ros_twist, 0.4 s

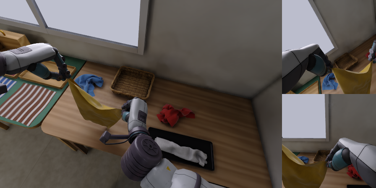R 673 -35 270, 22 58 -78, 96 0 28, 0, tips 19 51 153, 29 63 155, 6 59 154. L 623 185 401, 30 -6 -95, -95 -5 -29, 0, tips 19 -51 153, 31 -64 155, 5 -61 153. Base. Camera 441 -191 777, 54 22 -81, 46 -88 7

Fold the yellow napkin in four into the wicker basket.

right_twist: {linear: {x: -0.005, y: -0.072, z: 0.069}, angular: {x: -0.43, y: -0.07, z: 0.18}}
right_gripper: {position: 0.000}
right_thumb: {thumb_x: 0.000, thumb_y: 0.000, thumb_z: 0.000}
right_index: {index_x: 0.000, index_y: 0.000, index_z: 0.000}
right_middle: {middle_x: 0.000, middle_y: 0.000, middle_z: 0.000}
left_twist: {linear: {x: -0.018, y: -0.027, z: -0.039}, angular: {x: -0.02, y: 0.00, z: -0.04}}
left_gripper: {position: 0.000}
left_thumb: {thumb_x: 0.000, thumb_y: 0.000, thumb_z: 0.000}
left_index: {index_x: 0.000, index_y: 0.000, index_z: 0.000}
left_middle: {middle_x: 0.000, middle_y: 0.000, middle_z: 0.000}
cmd_vel: {linear: {x: 0.000, y: 0.000}, angular: {z: 0.000}}
